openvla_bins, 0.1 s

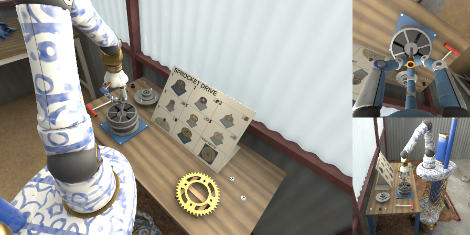R -245 -79 860, -7 69 72, -69 -56 47, 16, tips 0 -17 146, 14 7 146, -14 7 146. Base. Camera 756, 7 -69 -72

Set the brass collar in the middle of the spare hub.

128 130 130 128 128 128 2 128 128 128 128 128 128 128 128 128 128 128 128
